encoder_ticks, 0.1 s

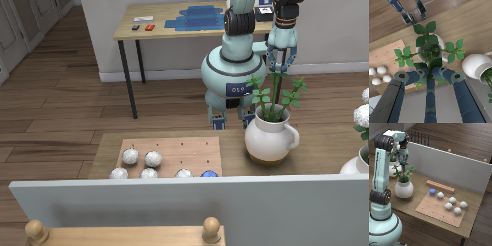R joints -1 6 99 1 69 -31, 433 11 408, -2 2 -100, 85 53 0, 10, tips 0 -12 146, 11 6 147, -12 7 146. Torso joints 285. Base. Camera 1308 -394 930, -78 6 -63, 13 99 -6
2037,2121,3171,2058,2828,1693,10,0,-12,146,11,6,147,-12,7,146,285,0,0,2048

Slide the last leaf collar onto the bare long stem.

2037,2124,3177,2058,2819,1693,0,1,-2,141,-5,-2,137,2,1,138,285,0,0,2048
